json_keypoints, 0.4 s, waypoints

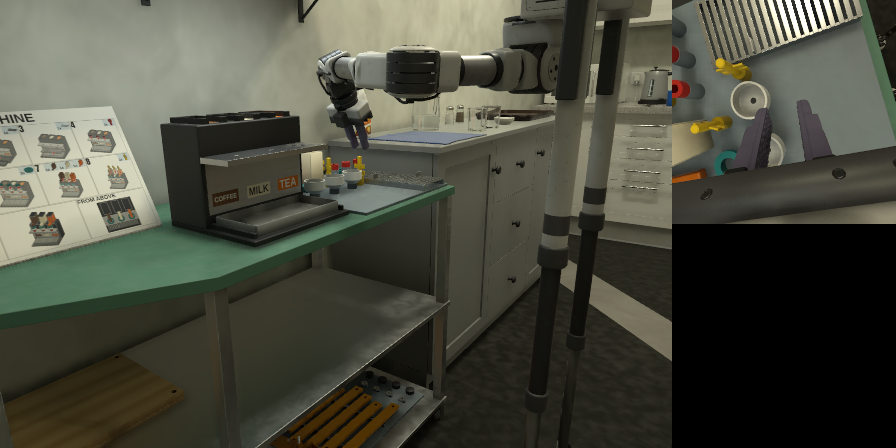R 659 76 943, 0 -46 -89, -100 8 -4, 26. Base. Camera -147 1172 1103, 61 -74 -27, -78 -63 -3
{"arm": {"points": [659.3, 130.6, 1050.0, 682.1, 74.0, 944.1, 635.9, 77.8, 942.3]}, "base": [0.0, 0.0, 0.000]}

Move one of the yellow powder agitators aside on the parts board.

{"arm": {"points": [732.9, 55.0, 1040.9, 747.6, -15.4, 942.1, 701.5, -10.2, 942.4]}, "base": [0.0, 0.1, 0.000]}
